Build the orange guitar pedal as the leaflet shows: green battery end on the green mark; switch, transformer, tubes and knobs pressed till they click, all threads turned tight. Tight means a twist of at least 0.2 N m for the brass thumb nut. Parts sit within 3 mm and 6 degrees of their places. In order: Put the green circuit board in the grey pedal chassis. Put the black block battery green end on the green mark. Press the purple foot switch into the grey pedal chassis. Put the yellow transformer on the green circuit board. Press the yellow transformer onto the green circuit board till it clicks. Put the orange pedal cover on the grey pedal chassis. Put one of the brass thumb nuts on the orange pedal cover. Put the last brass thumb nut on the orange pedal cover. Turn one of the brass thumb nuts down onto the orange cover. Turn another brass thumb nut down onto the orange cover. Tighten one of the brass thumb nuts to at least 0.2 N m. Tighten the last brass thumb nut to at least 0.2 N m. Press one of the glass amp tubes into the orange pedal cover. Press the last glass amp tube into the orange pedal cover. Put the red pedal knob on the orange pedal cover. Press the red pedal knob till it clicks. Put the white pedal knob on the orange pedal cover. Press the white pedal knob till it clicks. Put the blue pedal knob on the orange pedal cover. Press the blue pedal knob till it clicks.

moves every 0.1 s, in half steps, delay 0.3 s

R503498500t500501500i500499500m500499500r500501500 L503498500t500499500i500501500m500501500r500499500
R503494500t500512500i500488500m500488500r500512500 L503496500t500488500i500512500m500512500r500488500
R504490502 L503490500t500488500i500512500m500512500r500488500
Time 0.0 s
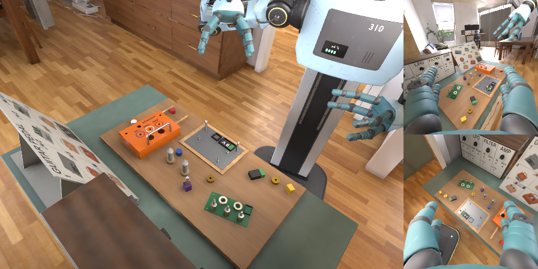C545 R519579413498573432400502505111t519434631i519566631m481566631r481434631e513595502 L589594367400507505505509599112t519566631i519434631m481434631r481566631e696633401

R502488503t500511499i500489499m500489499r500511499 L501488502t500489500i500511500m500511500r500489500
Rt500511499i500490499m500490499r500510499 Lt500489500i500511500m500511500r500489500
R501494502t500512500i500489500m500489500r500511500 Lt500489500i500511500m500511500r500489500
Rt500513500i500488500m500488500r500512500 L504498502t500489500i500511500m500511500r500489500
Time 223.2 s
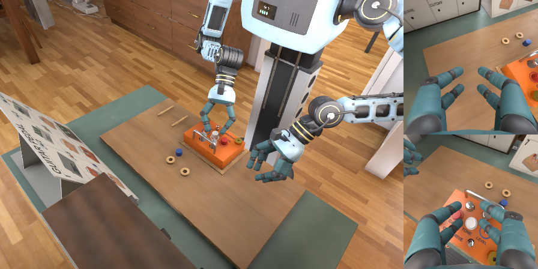C545 R517636395485574434402500522030t518477631i519523631m481522631r481478631e511619503 L544635354441577476462500593024t519520631i519479631m481480631r481520631e650572366

Rt500505500i500494500m500496500
Rt500505500i500494500m500496500r500505500
Rt500505500i500494500m500496500r500505500
Rt500505500i500494500m500496500
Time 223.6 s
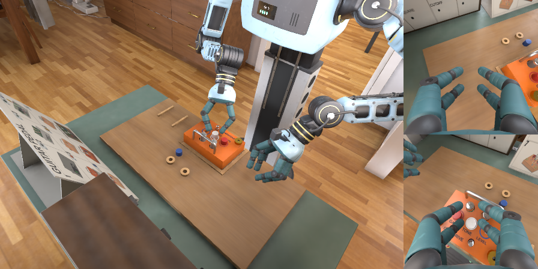C545 R517636395485574434402500522023t518480631i519519631m481520631r481481631e511619502 L544635354441577476462500593024t519520631i519479631m481480631r481520631e650572366

Rt500505500i500494500m500496500r500505500
Rt500505500i500494500m500496500r500505500
Rt500505500i500494500m500496500
Rt500505500i500495500m500496500r500505500
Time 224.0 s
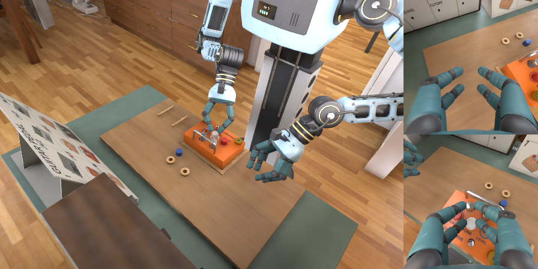C545 R517636395485574434402500522010t518486631i519513631m481516631r481486631e511619502 L544635354441577476462500593024t519520631i519479631m481480631r481520631e650572366

R500500503t500505500m500496500r500505500
R500506503m500496500r500505500e493498501
R500512503m500496500
R500516503i500497499m500496500
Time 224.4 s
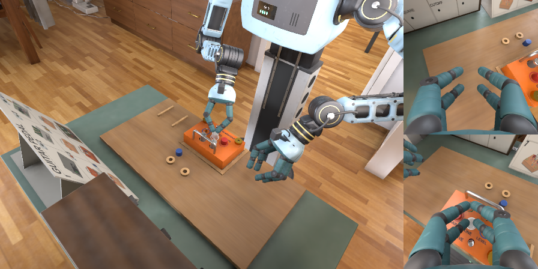C545 R517636395485574434402500522000t518492631i519507632m481511631r481491631e511619502 L544635354441577476462500593024t519520631i519479631m481480631r481520631e650572366

R500516503t500504498i500494498m500498499r500503499
R500518503t500505498i500492497m500496498r500505498
R498522501
R497522502t500505498i500492496m500495498r500505498
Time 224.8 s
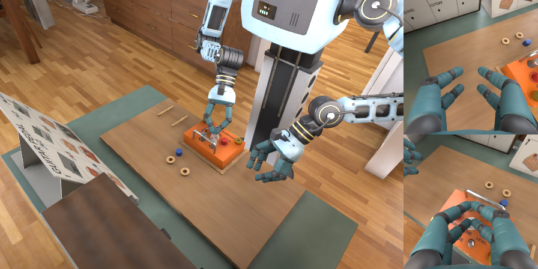C545 R517637395485574434402500522000t518494632i519507632m481508631r481494631e511619503 L544635354441577476462500593024t519520631i519479631m481480631r481520631e650572366

R497520502
R497512502
R497504502t500504498i500493497
R497498502
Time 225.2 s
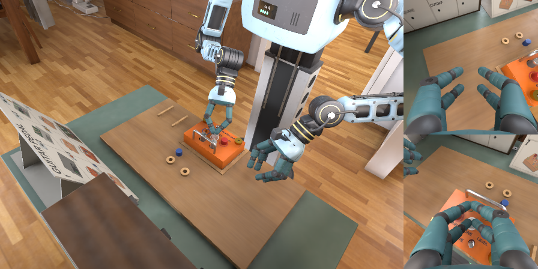C545 R517637395485573434402500522000t518494632i519506632m481509631r481495631e511618503 L544635354441577476462500593024t519520631i519479631m481480631r481520631e650572366

R498492504i500494497
hold
R500492503t500503498
Rr500505498
